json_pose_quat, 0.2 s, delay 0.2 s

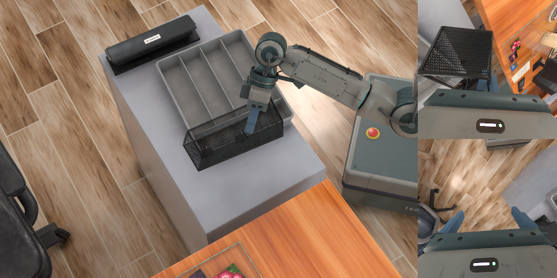R 600 -239 240, 0 0 -100, 0 100 0, 110. L 497 506 242, 13 58 -81, -18 81 55, 3. Camera 235 1351 1723, 21 -46 -86, -96 -27 -8
{"right": {"position": [0.600, -0.239, 0.240], "rotation": [0.000, 0.000, -1.000, 0.001], "gripper": 0.110}, "left": {"position": [0.497, 0.506, 0.242], "rotation": [0.090, -0.069, 0.948, 0.298], "gripper": 0.003}}

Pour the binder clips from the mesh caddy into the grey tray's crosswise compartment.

{"left": {"position": [0.505, 0.498, 0.262], "rotation": [0.019, 0.059, 0.919, 0.388], "gripper": 0.000}}
